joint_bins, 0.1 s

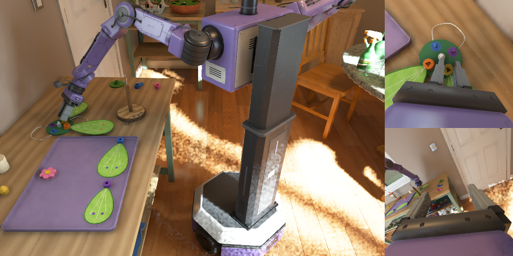R joints 53 134 78 134 44 -66 71, 303 -361 993, 72 69 -7, 64 -71 -29, 94. L joints 111 16 -27 76 131 29 97, 508 635 818, 2 63 -77, 100 -3 0, 24. Torso joints 730. Base. Camera -678 894 1507, 62 -52 -58, -65 -76 -1

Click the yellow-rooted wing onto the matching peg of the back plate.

128 128 128 128 128 128 128 255 126 127 127 127 132 126 127 1 128 128 128 128
